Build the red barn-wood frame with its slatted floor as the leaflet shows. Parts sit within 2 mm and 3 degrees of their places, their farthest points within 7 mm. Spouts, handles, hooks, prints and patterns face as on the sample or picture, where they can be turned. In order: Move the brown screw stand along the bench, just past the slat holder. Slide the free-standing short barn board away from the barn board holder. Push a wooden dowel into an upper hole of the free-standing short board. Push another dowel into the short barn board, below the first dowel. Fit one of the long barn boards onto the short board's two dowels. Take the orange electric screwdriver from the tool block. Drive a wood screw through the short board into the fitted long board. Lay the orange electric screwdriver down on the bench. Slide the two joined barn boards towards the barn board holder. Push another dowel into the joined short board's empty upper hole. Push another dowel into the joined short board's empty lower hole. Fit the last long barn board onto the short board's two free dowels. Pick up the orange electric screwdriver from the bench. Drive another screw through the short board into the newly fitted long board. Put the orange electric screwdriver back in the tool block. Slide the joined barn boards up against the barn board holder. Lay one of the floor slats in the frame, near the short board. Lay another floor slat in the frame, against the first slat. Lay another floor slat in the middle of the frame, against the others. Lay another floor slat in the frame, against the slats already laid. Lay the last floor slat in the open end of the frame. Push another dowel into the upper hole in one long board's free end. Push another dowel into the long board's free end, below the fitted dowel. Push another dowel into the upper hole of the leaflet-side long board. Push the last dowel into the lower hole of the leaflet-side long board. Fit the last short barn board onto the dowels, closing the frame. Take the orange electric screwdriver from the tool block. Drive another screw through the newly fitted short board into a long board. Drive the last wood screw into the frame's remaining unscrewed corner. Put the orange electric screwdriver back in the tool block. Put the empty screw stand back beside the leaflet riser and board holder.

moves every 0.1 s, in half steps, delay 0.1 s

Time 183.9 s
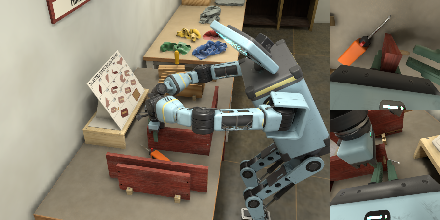C533 R475752598480551416403500523015e551722686 L483765588500600499522501597019e534697531

R501500504
hold
R502500500500500500485
hold
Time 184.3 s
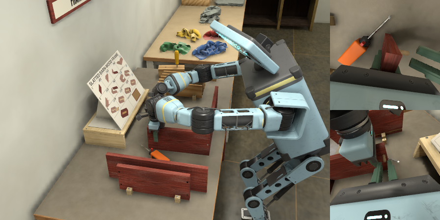C533 R475751599480551416403500523015e551722687 L483765588500600499522501597019e534697531

R500500500
hold
hold
R500500498
R499500496
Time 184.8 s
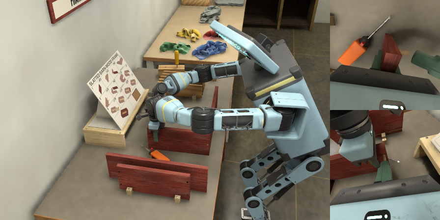C533 R475751599480551416403500523000e551722687 L483765588500600499522501597019e534697531

R498500490 L501500504
R496498487 L503500506
R495498485 L503500508
R495500481 L504500512
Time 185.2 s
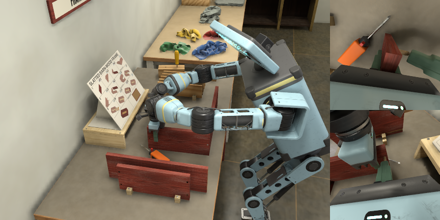C533 R475751597480551416403500523000e551722685 L483765588500600499523501597019e534697532

R496500476 L505500517
R496500474 L505500519
R496500476 L506500521
R496500476 L506500523
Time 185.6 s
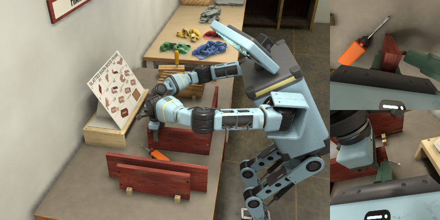C533 R474751596480551417403500523000e550722683 L483765588500600499523501597019e534698532

hold
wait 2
R497500482 L507500521
R500500488e497498494 L505500517
R502500502496500501500e501500506 L504500512
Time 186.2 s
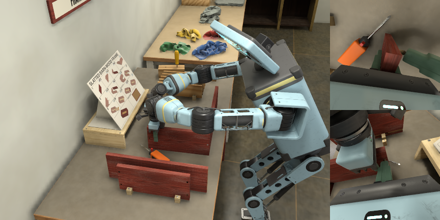C533 R474751596480552417403500523000e550722683 L483765588500600499522501597019e534698532

R507500515496500501520e505504519 L503500506
R512502537500500500500 L502500500
R519498554506500499500
R530496570512500498500 L502500498
